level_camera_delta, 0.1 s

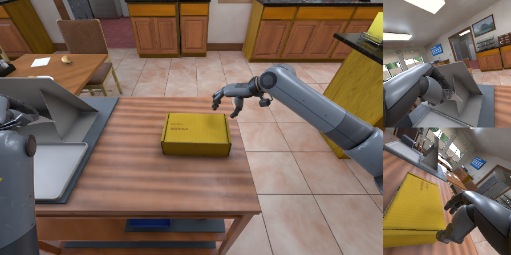R 126 421 515, -18 98 9, -85 -21 49, 55, tips 17 11 124, 27 83 125, 6 82 124, -16 83 121. L -450 323 369, -3 78 62, 63 50 -60, 0, tips 16 -42 122, 24 -52 124, 6 -45 64, -14 -43 56. Base. Head 0 45. Camera 1398, 0 71 71, 100 0 0

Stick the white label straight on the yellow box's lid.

R500500500500500500501t500500500i500500500m500500500r500500500 L552500508503523494500t502491497i499509496m500500501r500500501 B500500500
